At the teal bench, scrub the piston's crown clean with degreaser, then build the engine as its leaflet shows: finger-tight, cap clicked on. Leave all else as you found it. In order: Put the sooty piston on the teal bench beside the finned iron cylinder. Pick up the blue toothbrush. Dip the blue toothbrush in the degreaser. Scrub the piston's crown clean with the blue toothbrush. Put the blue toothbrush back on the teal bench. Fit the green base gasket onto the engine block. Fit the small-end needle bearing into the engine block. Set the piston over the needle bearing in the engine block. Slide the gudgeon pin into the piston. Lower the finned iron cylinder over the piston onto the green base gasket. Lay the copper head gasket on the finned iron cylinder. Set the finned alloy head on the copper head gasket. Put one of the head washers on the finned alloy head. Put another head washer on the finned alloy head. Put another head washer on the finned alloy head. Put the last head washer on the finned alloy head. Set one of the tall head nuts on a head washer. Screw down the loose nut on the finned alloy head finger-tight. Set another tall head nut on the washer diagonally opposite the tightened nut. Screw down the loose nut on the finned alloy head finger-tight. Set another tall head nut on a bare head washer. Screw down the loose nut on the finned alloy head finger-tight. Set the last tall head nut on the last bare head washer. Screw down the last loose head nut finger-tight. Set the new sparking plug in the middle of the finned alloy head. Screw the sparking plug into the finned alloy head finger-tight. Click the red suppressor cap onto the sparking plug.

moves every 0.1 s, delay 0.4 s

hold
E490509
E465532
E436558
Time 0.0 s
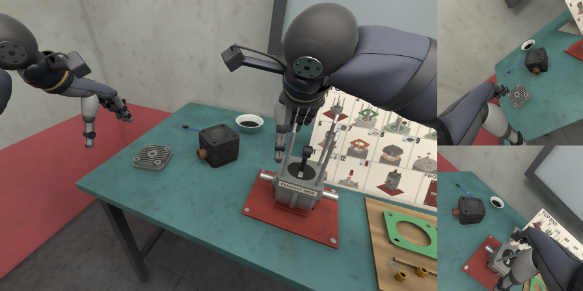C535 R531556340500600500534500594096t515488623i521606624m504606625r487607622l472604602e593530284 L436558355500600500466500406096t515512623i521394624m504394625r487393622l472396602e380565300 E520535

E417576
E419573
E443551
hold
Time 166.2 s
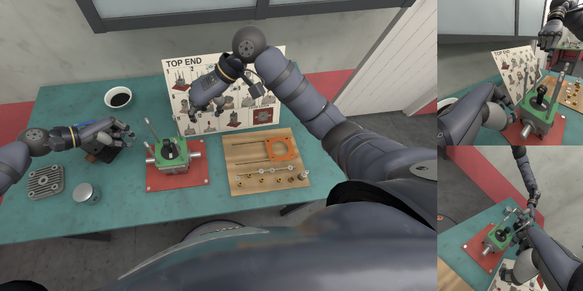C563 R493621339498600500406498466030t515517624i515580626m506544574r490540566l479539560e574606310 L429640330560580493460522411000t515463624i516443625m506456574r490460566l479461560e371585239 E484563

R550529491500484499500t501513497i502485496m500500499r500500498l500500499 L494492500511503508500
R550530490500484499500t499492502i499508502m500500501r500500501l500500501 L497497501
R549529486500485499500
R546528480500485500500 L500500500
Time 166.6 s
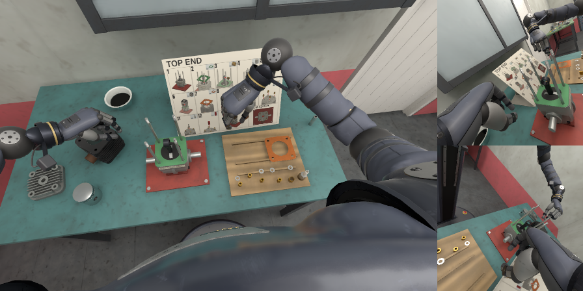C563 R514634340499600500416499446012t515528623i516566624m506544573r490540566l479539559e588604304 L421630331535591522441540430000t515463624i516443625m506456574r490460566l479461560e368579231 E484563

R543526473500484500500t500497501
R540526467500484499500
R538525463500485499500
R537525461500485499500
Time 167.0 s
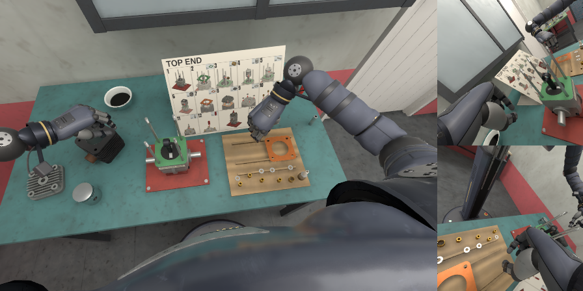C563 R536646335500600500431500428011t515528624i516565625m506543574r490540566l478539559e601600296 L419628332529591530437542435000t515463624i516443625m506456574r490460566l479461560e367577230 E484563

R532523466500487499500
R522522475499491500500
R513516486499495500500
R505508495
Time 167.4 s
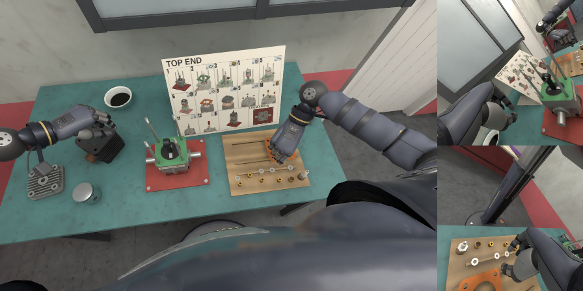C563 R554657322500600500449500414015t515525624i515568625m506543574r490540566l478539559e612594286 L419628332530591530437542435000t515463624i516443625m506456574r490460566l479461560e366577230 E484563

R501502500500499499500
R499500500
R499499500500500500500
hold
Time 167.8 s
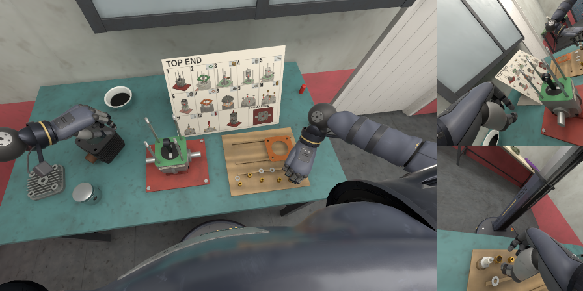C563 R564666310500600500462500408015t515525625i515568625m506543574r490540566l478539559e617591280 L419628332530591530437542435000t515463624i516443625m506456574r490460566l479461560e366577230 E484563

R500500500
hold
hold
R501504501
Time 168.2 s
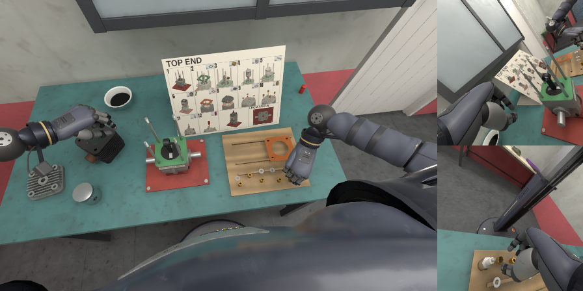C563 R564667310500600500462500407015t515525625i515568625m506543574r490540566l478539559e617591280 L419628332530591530437542435000t515463624i516443625m506456574r490460566l479461560e367577230 E484563

R501508501
R501513501
R501516501
R500515500
R499512499
R500508500
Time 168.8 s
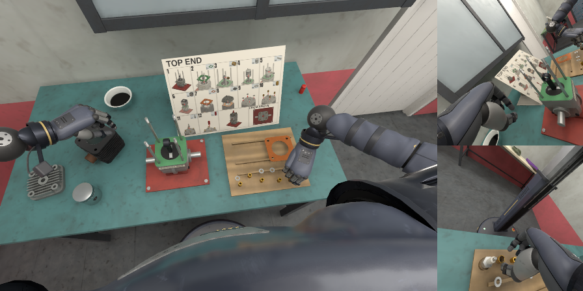C563 R564669310500600500462500407015t515525625i515568625m506543574r490540566l478539559e616592280 L419628332530591530437542435000t515463624i516443625m506456574r490460566l479461560e367577230 E484563

R500505500
hold
hold
hold
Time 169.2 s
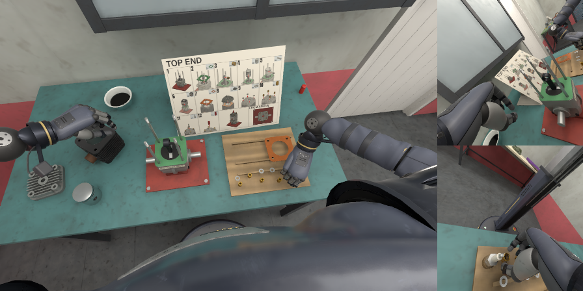C563 R564675311500600500462500407015t515525625i515568625m506543574r490540566l478539559e614595280 L419628332530591530437542435000t515463624i516443625m506456574r490460566l479461560e366577230 E484563

Rt500506500i500496500
hold
Rt500506500i500495500
Rt500505500i500495500
Rt500505500i500495500
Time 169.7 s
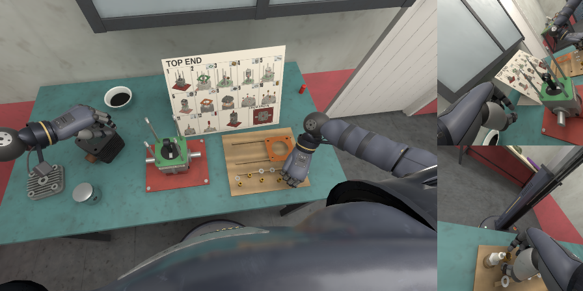C563 R564676311500600500462500407015t515525625i515568625m506543574r490540566l478539559e614595280 L419628332530591530437542435000t515463624i516443625m506456574r490460566l479461560e366577230 E484563

Rt500501499i500499499
Rt501505498i501495498m500500498r500500499l501500499
Rt501506498i501494498m500500497r500500497l501500497
Rm500500497
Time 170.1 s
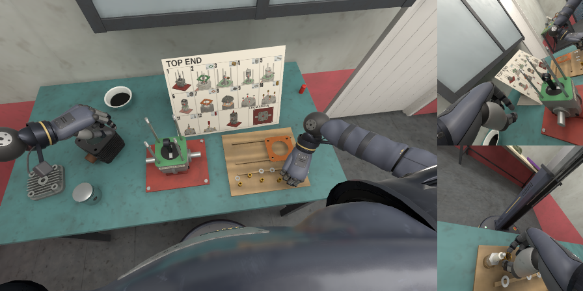C563 R564676311500600500462500407006t515532625i515563626m506543574r490540566l478539559e614595280 L419628332530591530437542435000t515463624i516443625m506456574r490460566l479461560e366577230 E484563

Rt500505499m500500497r500500497l500500497
Rm500500497r500500497
Rm500500497l500501498
hold
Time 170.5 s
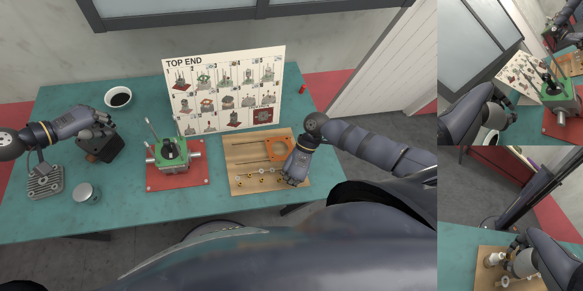C563 R564676311500600500462500407005t515533624i516562625m506544572r490540564l479539558e614595280 L419628332530591530437542435000t515463624i516443625m506456574r490460566l479461560e366577230 E484563

Ri500496499m500500498r500501498l500501499
hold
R500499500
R500497500
R500493500
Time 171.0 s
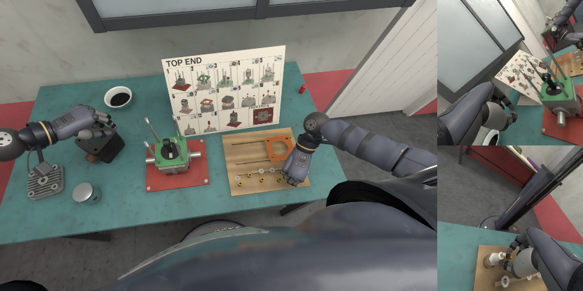C563 R564676311500600500462500407005t515533624i516562625m507544568r490540561l479540555e614595280 L419628332530591530437542435000t515463624i516443625m506456574r490460566l479461560e366577230 E484563

R500489500
R499487502500502499500
R497486505499506498500
R493487509498511496500
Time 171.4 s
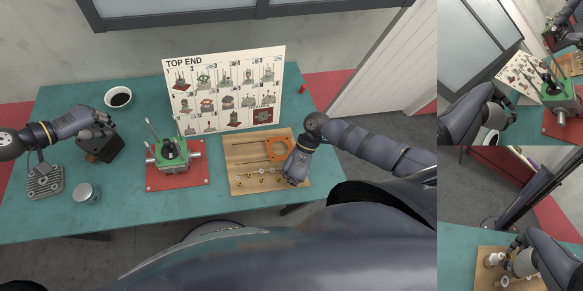C563 R564675311500600500462500407005t515533624i515562625m507544567r490541559l478540554e614595280 L419628332530591530437542435000t515463624i516443625m506456574r490460566l479461560e366577230 E484563

R488488515497517494500
R484489521496524491500
R481491525494528489500
R480492526494530488500
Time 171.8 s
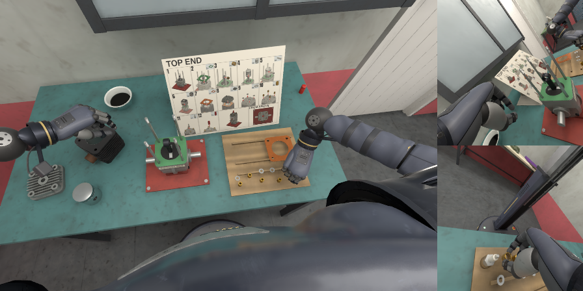C563 R564670312502600499459500409005t515533624i515562625m507544567r490541559l478540554e615593281 L419628332530591530437542435000t515463624i516443625m506456574r490460566l479461560e366577230 E484563

R480492526494531488500
R480491526494532488500
R480491526494532489500
R479491524493531490500
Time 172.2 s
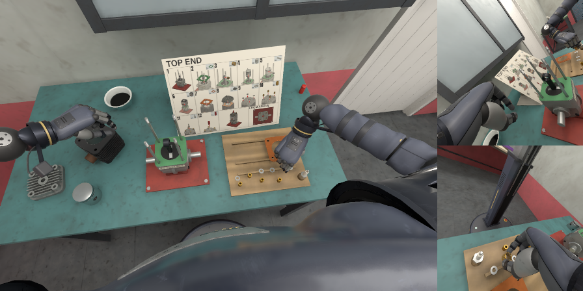C563 R558666320513599491432502427005t515533624i515562625m507544567r490541559l478540554e611597285 L419628332530591530437542435000t515463624i516443625m506456574r490460566l479461560e366577230 E484563

R478492521491531491500
R476491518490531492500
R475491514488530493500
R474490511487530495500
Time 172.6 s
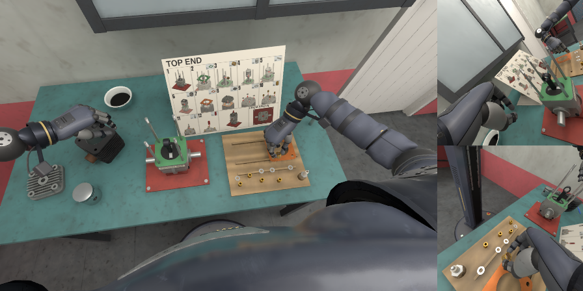C563 R550662330521594473407511465005t515533624i515562625m507544567r490541559l478540554e603601291 L419628332530591530437542435000t515463624i516443625m506456574r490460566l479461560e366577230 E484563

R473490510487531496500e486510500
R473490509487531497500
R474491508486531497500
R474491508486531497500
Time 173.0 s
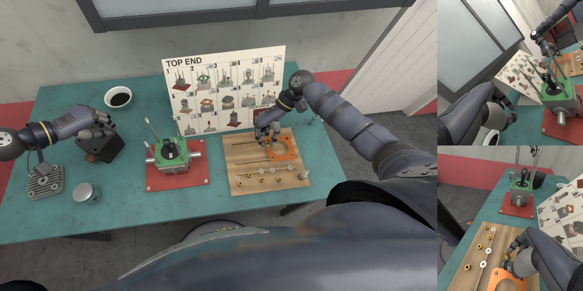C563 R539658337515585450402521506005t515533624i515562625m507544567r490541559l478540554e596604296 L419628332530591530437542435000t515463624i516443625m506456574r490460566l479461560e366577230 E484563

R474491507486531497500
R474491505485531497500
R474491504485530498500
R475491501484529499500
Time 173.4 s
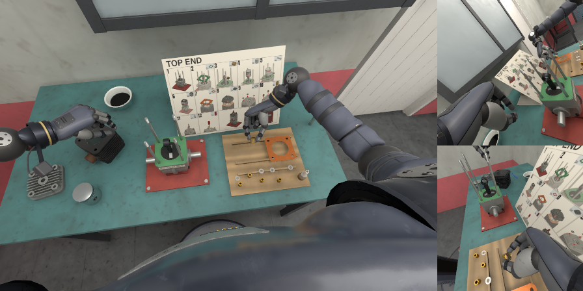C563 R527653341492573432416531544005t515533624i515562625m507544567r490541559l478540554e591608296 L419628332530591530437542435000t515463624i516443625m506456574r490460566l479461560e367577230 E484563

R475492497482529500500
R476493492480528502500
R476494488480527504500
R476495486479526505500
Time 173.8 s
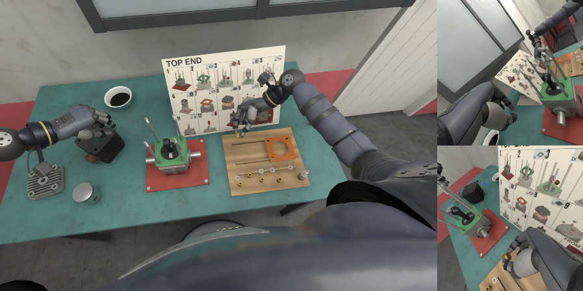C563 R514649343462558428443546568005t515533624i515562625m507544567r490541559l478540554e588612293 L419628332530591530437542435000t515463624i516443625m506456574r490460566l479461560e367577230 E484563

R476495485479526506500
R476494484479526507500
R476494483479526507500
R476494484480524506500
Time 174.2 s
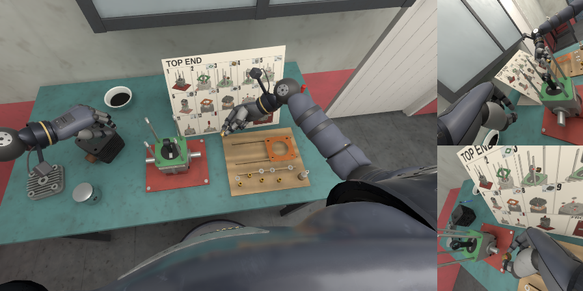C563 R503645340433538436471565570005t515533624i515562625m507544567r490541559l478540554e585616285 L419628332530591530437542435000t515463624i516443625m506456574r490460566l479461560e367577230 E484563

R476495485482522505500
R477496488485518504500
R478497490489513503500
R480498493493508502500
